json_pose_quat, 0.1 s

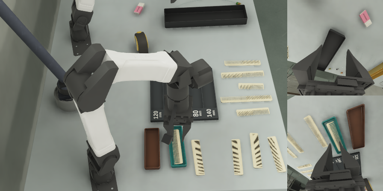R 288 -265 56, 1 -1 -100, -95 31 -2, 25. L 398 293 127, 0 -2 -100, -5 100 -2, 75. Camera 116 -976 1110, 8 64 -76, 98 -19 -6
{"right": {"position": [0.288, -0.265, 0.056], "rotation": [0.003, -0.585, 0.811, -0.008], "gripper": 0.025}, "left": {"position": [0.398, 0.293, 0.127], "rotation": [0.002, -0.024, 1.000, -0.012], "gripper": 0.075}}

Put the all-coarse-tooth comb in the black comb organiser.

{"right": {"position": [0.290, -0.260, 0.045], "rotation": [0.002, -0.635, 0.773, -0.008]}}
